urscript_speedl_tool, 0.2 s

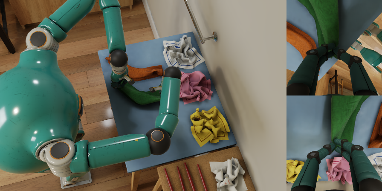R 167 1360 603, -2 100 4, -27 -4 96, 0, tips 0 -5 147, 12 7 147, -12 7 147. L -44 1358 662, 0 100 -1, -68 0 -73, 0, tips 0 6 147, 12 -6 148, -12 -6 147. Base. Camera 2180, 4 91 41, 100 -5 0

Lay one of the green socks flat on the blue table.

speedl(in_tool([0.000, 0.064, 0.074, -0.06, -0.01, 0.00]), a=5) # right
rq_move(255) # right
set_thumb([0.000, 0.000, 0.000]) # right
set_index([0.000, 0.000, 0.000]) # right
set_middle([0.000, 0.000, 0.000]) # right
speedl(in_tool([-0.053, -0.039, 0.071, 0.02, 0.01, 0.00]), a=5) # left
rq_move(255) # left
set_thumb([0.000, 0.000, 0.000]) # left
set_index([0.000, 0.000, 0.000]) # left
set_middle([0.000, 0.000, 0.000]) # left
set_base([0.000, 0.000, 0.00])
